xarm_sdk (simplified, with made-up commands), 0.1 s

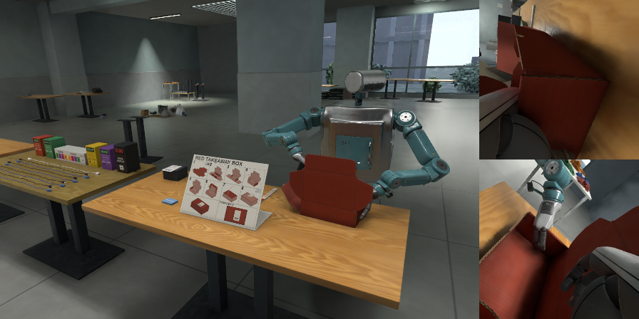R 544 -147 903, 12 3 -99, 29 96 6, 27, tips 17 18 110, 16 77 113, 6 43 78. L 568 105 773, 60 -3 -80, 5 100 -1, 4, tips 13 -37 124, 21 -56 124, 4 -58 124. Base. Camera 1944 251 1451, -84 -46 -29, -47 88 -3
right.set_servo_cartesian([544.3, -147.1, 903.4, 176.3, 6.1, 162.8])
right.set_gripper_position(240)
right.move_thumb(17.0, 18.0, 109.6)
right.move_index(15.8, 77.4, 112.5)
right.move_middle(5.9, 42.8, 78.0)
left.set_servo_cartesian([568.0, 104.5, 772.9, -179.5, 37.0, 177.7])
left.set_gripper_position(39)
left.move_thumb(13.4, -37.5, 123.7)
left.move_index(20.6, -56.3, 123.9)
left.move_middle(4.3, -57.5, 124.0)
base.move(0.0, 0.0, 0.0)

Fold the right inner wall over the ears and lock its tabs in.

right.set_servo_cartesian([545.0, -147.1, 902.7, 176.3, 6.1, 162.8])
right.set_gripper_position(663)
right.move_thumb(16.1, -6.5, 123.6)
right.move_index(18.9, 101.5, 125.0)
right.move_middle(4.2, 82.5, 122.1)
left.set_servo_cartesian([567.7, 103.8, 768.8, -179.6, 36.3, 177.4])
left.set_gripper_position(0)
left.move_thumb(16.1, -54.9, 117.2)
left.move_index(20.3, -47.9, 120.8)
left.move_middle(4.7, -54.1, 122.6)
base.move(0.0, 0.1, 0.0)
